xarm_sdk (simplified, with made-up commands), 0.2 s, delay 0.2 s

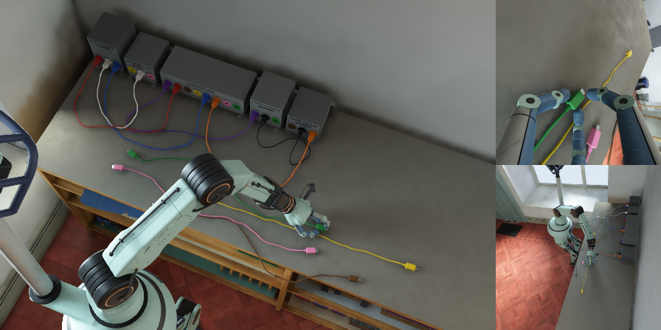R 423 -472 841, 7 -74 -67, -84 -41 36, 31, tips 0 -23 146, 21 12 147, -20 13 146. Base. Camera -206 -454 2512, 41 15 -90, 36 -93 0
arm.set_servo_cartesian([423.2, -472.4, 841.4, 151.7, -40.1, -44.7])
arm.set_gripper_position(186)
arm.move_thumb(0.0, -23.0, 145.9)
arm.move_index(20.5, 11.7, 146.9)
arm.move_middle(-20.3, 12.7, 146.1)
base.move(0.0, 0.0, 0.0)

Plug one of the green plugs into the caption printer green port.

arm.set_servo_cartesian([422.9, -472.8, 839.7, 151.7, -40.0, -44.6])
arm.set_gripper_position(85)
arm.move_thumb(0.0, -13.7, 144.6)
arm.move_index(10.4, 5.8, 143.6)
arm.move_middle(-11.3, 6.3, 143.6)
